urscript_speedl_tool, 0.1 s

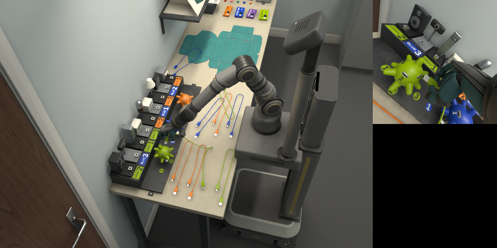R -187 1394 1070, -5 100 -9, -97 -3 24, 6, tips 15 26 90, 16 50 91, 5 37 54. Base. Camera 1491, -5 77 64, 100 7 0

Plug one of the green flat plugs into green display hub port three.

speedl(in_tool([0.016, -0.005, 0.013, -0.02, -0.02, 0.00]), a=5)
rq_move(249)
set_thumb([0.000, 0.000, 0.000])
set_index([0.000, 0.000, 0.000])
set_middle([0.000, 0.000, 0.000])
set_base([0.000, 0.000, 0.00])
